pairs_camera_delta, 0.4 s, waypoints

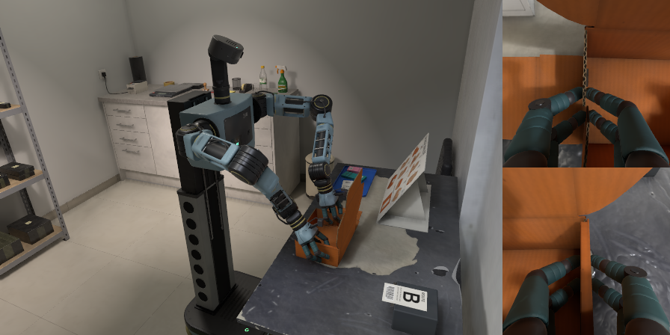R 256 312 1278, 61 79 -1, -49 37 -78, 7, tips 18 -13 128, 19 11 128, -19 11 128, -19 -13 128. L 341 213 1466, 35 91 25, -46 39 -80, 0, tips 18 5 129, 19 -9 129, -19 -6 128, -19 8 129. Base. Camera 856, -7 -91 -41

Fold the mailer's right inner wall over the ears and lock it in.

R: position x=+0 y=+11 z=+6 rotation rx=-3.0 ry=+2.3 rz=-2.4 grip=-7 thumb thumb_x=+0 thumb_y=+2 thumb_z=+1 index index_x=+0 index_y=-4 index_z=+0 middle middle_x=+0 middle_y=-3 middle_z=+0 ring ring_x=+0 ring_y=+0 ring_z=+1 | L: position x=+1 y=+1 z=+0 rotation rx=+0.0 ry=+0.0 rz=+0.1 thumb thumb_x=+0 thumb_y=-12 thumb_z=-6 index index_x=+0 index_y=+13 index_z=-6 middle middle_x=+0 middle_y=+13 middle_z=-6 ring ring_x=+0 ring_y=-16 ring_z=-8 | base forward=+0 left=+0 turn_left=+0.0
